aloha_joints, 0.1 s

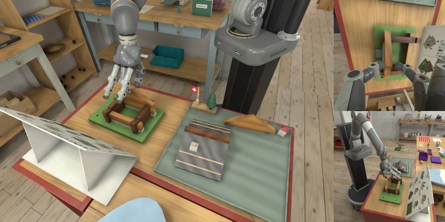R joints 7 29 4 102 -5 49 -53, 643 -4 155, 14 11 -98, 84 51 17, 30, tips 0 -28 176, 30 123 159, 0 25 178, -30 123 158. Torso joints 752. Camera 817 610 633, -32 -62 -71, -86 51 -5
[0.114, 0.506, 0.064, 1.774, -0.092, 0.858, -0.931, 0.19, 0.000, -0.028, 0.176, 0.030, 0.123, 0.159, 0.000, 0.025, 0.178, -0.030, 0.123, 0.158, 0.752]

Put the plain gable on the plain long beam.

[0.041, 0.417, 0.048, 1.858, -0.133, 0.845, -0.847, 0.20, 0.000, -0.028, 0.176, 0.030, 0.125, 0.157, 0.000, 0.026, 0.178, -0.030, 0.125, 0.157, 0.752]
